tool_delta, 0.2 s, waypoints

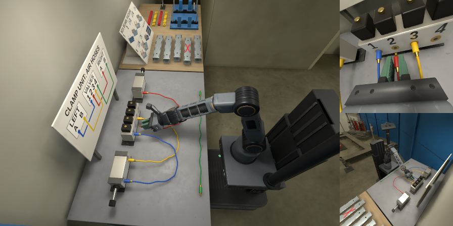R -149 849 506, -86 50 0, 7 11 99, 14. Base. Camera 924, -1 82 57, 100 2 0

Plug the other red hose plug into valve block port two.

R505500508500500500486 B500500500
